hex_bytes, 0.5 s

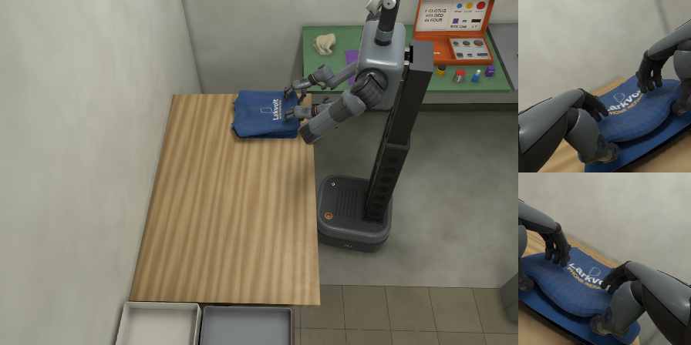R 104 1677 1669, -36 90 -23, -93 -37 0, 53, tips 17 12 123, 27 81 124, 6 81 124, -16 80 121. L 103 1678 1542, -37 89 25, 92 40 -6, 54, tips 17 -11 124, 27 -81 125, 6 -81 124, -16 -80 121. Base. Camera 1758, -4 81 58, 100 5 0

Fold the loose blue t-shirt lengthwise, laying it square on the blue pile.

8137A77D480D81780D73180080080080080080080080080080080080080784E7CD7D781E7E9756800800800800800800800800800800800800800800800
